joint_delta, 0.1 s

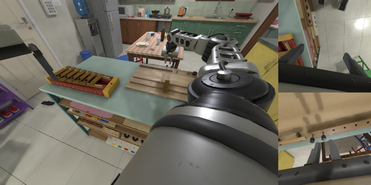R joints 68 86 -71 57 76 -72 43, 356 -743 86, 12 -32 -94, 94 34 0, 25. L joints 117 8 -93 77 -64 97 -109, 428 -20 275, 0 0 -100, 0 100 0, 110. Torso joints 383. Base. Head -51 44. Camera 92 -63 430, 45 -55 -70, -77 -63 0

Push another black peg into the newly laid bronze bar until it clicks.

R476500488504514530512500 B500500500
